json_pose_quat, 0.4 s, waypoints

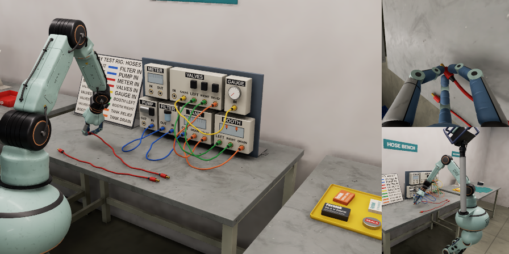R 469 250 64, 15 52 -84, -30 -78 -54, 11, tips 0 -11 147, 14 7 147, -13 7 146. Base. Camera -787 -1092 748, 79 50 -35, 53 -85 1
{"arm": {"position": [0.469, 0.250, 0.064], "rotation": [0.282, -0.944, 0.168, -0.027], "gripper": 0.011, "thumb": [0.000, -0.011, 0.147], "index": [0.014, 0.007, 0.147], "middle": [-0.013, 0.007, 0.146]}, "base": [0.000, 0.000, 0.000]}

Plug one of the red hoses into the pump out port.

{"arm": {"position": [0.529, 0.200, 0.070], "rotation": [0.214, -0.895, 0.370, -0.129], "gripper": 0.000, "thumb": [0.000, -0.009, 0.146], "index": [0.003, 0.005, 0.142], "middle": [-0.004, 0.004, 0.142]}}
